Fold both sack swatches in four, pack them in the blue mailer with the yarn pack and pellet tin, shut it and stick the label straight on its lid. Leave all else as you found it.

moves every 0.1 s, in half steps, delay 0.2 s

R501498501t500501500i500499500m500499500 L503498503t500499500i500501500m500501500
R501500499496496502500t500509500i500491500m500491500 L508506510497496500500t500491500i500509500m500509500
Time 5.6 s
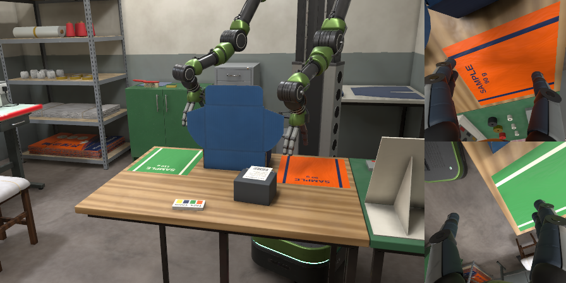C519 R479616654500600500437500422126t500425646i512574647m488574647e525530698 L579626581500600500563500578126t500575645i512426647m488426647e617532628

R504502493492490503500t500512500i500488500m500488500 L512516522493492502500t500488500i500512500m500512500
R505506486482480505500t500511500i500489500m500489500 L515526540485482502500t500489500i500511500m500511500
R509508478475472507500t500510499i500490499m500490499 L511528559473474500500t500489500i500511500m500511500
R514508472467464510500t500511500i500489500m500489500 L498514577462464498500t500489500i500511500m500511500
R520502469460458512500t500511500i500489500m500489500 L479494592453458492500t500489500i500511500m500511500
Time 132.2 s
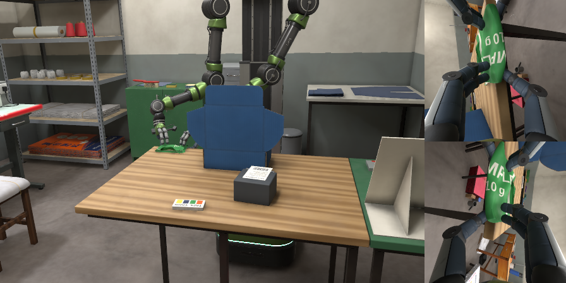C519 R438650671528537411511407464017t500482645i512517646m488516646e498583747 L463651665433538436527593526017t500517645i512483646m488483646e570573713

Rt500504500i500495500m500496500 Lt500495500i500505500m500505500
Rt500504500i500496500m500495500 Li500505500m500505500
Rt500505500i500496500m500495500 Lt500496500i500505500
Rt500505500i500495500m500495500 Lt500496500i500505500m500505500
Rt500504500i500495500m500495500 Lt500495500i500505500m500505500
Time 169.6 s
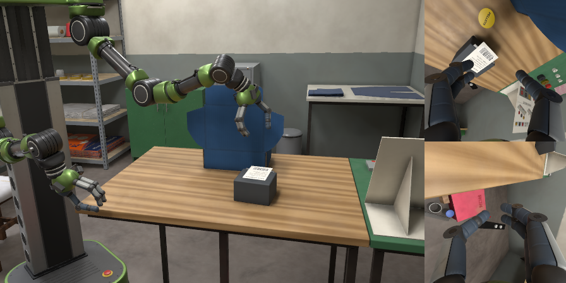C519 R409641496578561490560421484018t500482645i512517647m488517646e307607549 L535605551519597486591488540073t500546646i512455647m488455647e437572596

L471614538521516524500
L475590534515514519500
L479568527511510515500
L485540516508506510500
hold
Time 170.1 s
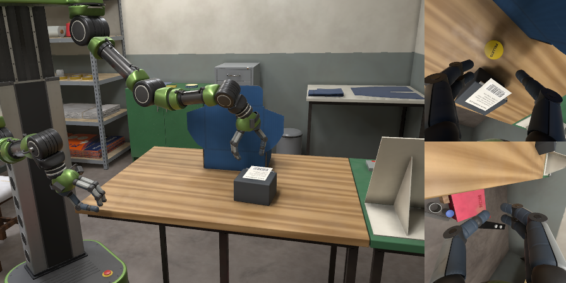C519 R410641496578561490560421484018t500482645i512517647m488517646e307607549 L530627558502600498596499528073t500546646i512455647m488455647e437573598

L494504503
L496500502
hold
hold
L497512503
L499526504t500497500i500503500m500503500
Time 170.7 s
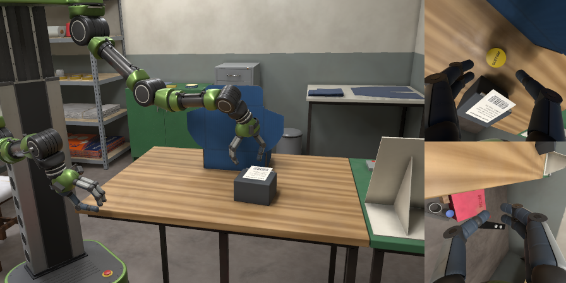C519 R409641496578561490560421484018t500482645i512517647m488517646e307607549 L529630559499600500596500527073t500546646i512455647m488455647e437573598

L497548506t500498500i500502500m500502500
L497560506t500496499i500503500m500503500
L497568506t500500499i500501500m500501500
L496566504t500501500
L497556503
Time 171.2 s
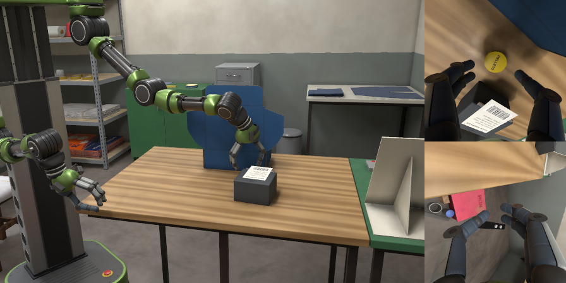C519 R410641496578561490560421484018t500482645i512517647m488517646e307607549 L529638560499600500596501527068t500542645i512457647m488457647e438572598

L496544502t500495500i500504500m500504500
L496526502t500488500i500512500m500512500
Li500512500m500512500
Lt500488500i500512500m500512500
Lt500488500i500512500m500512500
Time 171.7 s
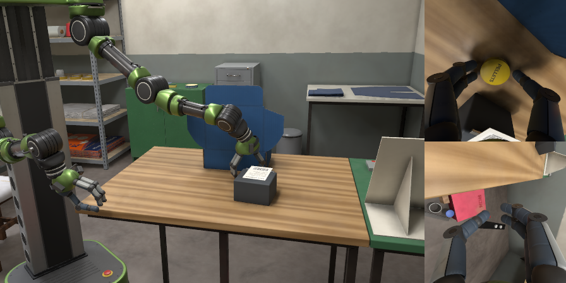C519 R410641496578561490560421484018t500482645i512517647m488517646e307607549 L529647560499600500596501527052t500535646i512466647m488466647e439570597

Lt500499500i500501500m500505500
Lt500496499i500503499m500503499
Lt500491497i500506498m500506498
L497496500t500487497i500508498m500507498
L499478501t500488497i500508498m500508498
L497454500t500488497i500510498m500510498
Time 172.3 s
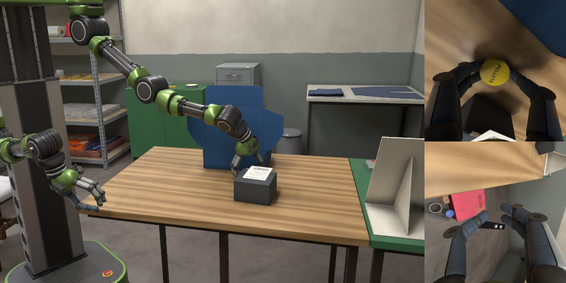C519 R409641496578561490560421484018t500482645i512517647m488517646e307607549 L529647560500600500596500527045t500531645i512469647m488469647e439570597

L499422501
L499398499496498499500
L506378487486484495500
L517366475471470493500
L527362465460456491500
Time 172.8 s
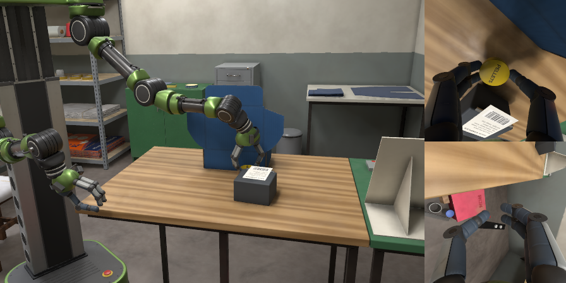C519 R409641496578561490560421484018t500482645i512517647m488517646e307607549 L530634559500600498596500529044t500531645i512469647m488469647e437573598

L531362460451448491500
L535366462449444491500
L534370466446444491500
L534374471446444491500
L534376477444444493500
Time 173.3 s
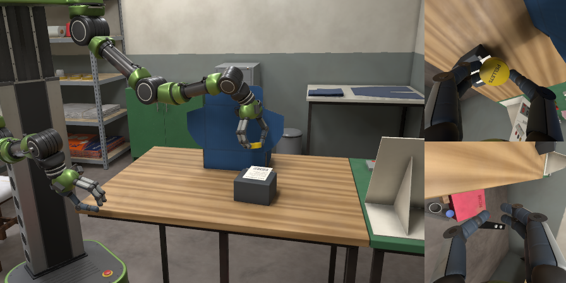C519 R410641496578561490560421484018t500482645i512517647m488517646e307607549 L536608552512595470582508557044t500531645i512469647m488469647e440570599

L533380484445444496500
L533382490443444497500
L532384497443442497500
L533388503445442498500
L530394511443444500500
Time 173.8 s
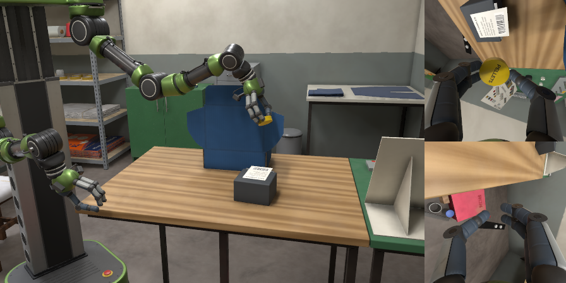C519 R410641496578561490560421484018t500482645i512517647m488517646e307607549 L544585548531578446557530577044t500531645i512469647m488469647e444567600

L531398517445444501500
L529402524443444503500
L527406530445444504500
L526414537444442506500
L525420544445442507500
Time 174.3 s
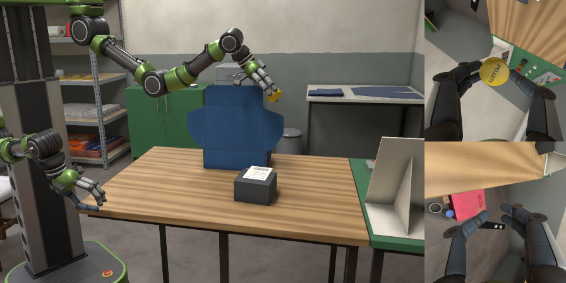C519 R410641496578561490560421484018t500482645i512517647m488517646e307607549 L550567550551558437530557577044t500531645i512469647m488469647e446565602

L525430550445442510500
L522438556447444511500
L520448561445444513500
L517456564447442514500
L515466567447442517500
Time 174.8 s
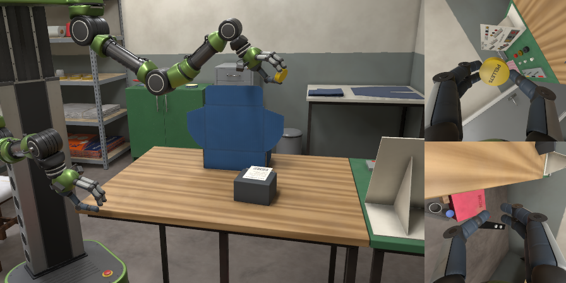C519 R410641496578561490560421484018t500482645i512517647m488517646e307607549 L557552560574538445496584554044t500531645i512469647m488469647e449563607

L512476570448442518500
L506488573449442521500
L504498576450442522500
L499510578450442525500
L495518577452442526500
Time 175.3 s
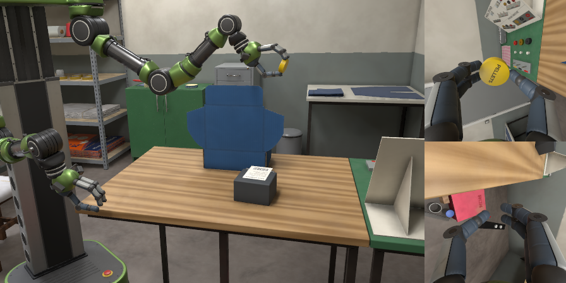C519 R410641496578561490560421484018t500482645i512517647m488517646e307607549 L560548574588533464471595516044t500531645i512469647m488469647e450564611

L491530575453442528500
L487540574455442529500
L479550573456442533500
L475558572456444536500
L468568568458444537500
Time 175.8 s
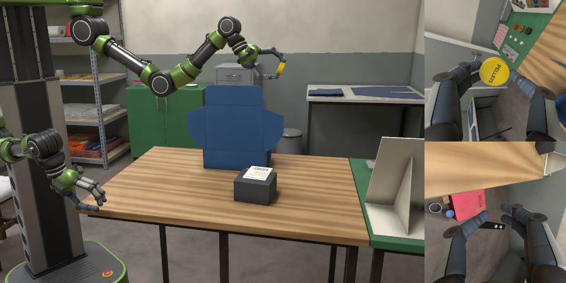C519 R410641496578561490560421484018t500482645i512517647m488517646e307607549 L559554589590542488457586472044t500531645i512469647m488469647e449567617

L463574564459444539500
L455582559461444540500
L449586553461444543500
L441592547462444544500
L435598541464446546500
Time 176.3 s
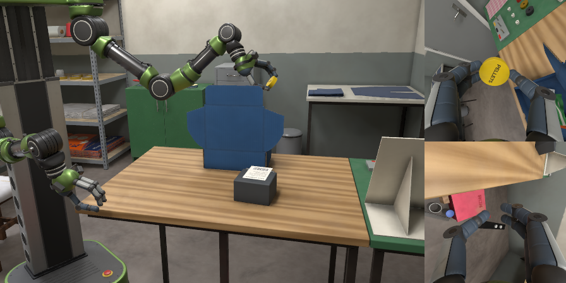C519 R410641496578561490560421484018t500482645i512517647m488517646e307607549 L552569601577563505455561435044t500531645i512469647m488469647e446572622

L428602537467446548500
L421604531467448551500
L415604522469448552500
L409604517470450554500
L403604509471450555500
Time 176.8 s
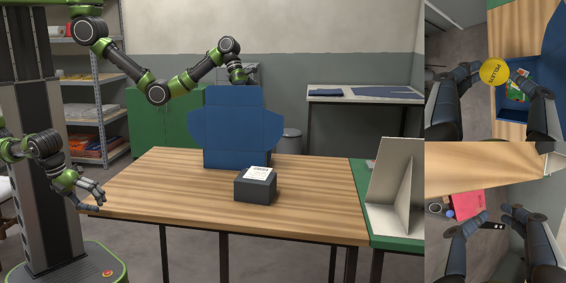C519 R410641496578561490560421484018t500482645i512517647m488517646e307607549 L540588608553584511466533412044t500531645i512469647m488469647e442578626

L397604504473452557500
L394604498474454555500
L398604494477460552500
L416604491484468542500
L442600493489480530500
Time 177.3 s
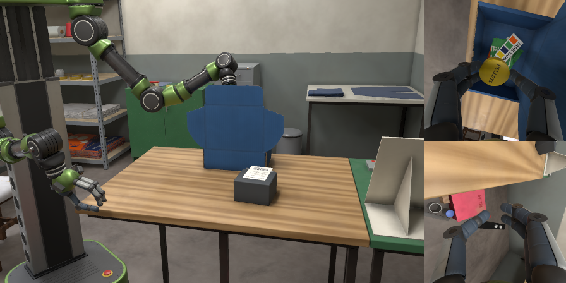C519 R410641496578561490560421484018t500482645i512517647m488517646e307607549 L518611609513599505492506400044t500531645i512469647m488469647e433587630

L467588494
L483570498
L493546499499498501500
hold
hold
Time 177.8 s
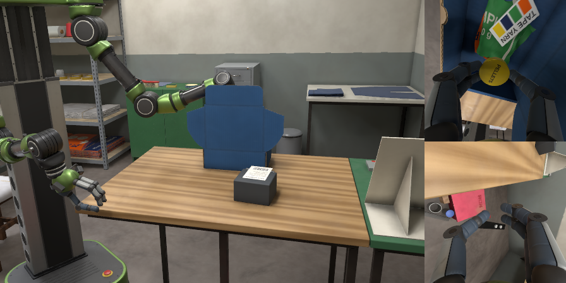C519 R410641496578561490560421484018t500482645i512517647m488517646e307607549 L511627608499600500501500400044t500531645i512469647m488469647e427592631

hold
hold
L501516499
L507536498
L510558498
L510568498
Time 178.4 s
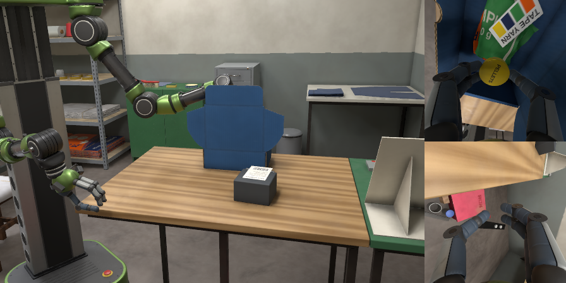C519 R410641496578561490560421484018t500482645i512517647m488517646e307607549 L511629608500600500501500400044t500531645i512469647m488469647e427592631

L506566497
L501556499t500492498i500508498m500508498
L499536499t500497500i500503500m500503500
Lt500501500i500499500m500499500
L497506500t500502500i500497500m500497500
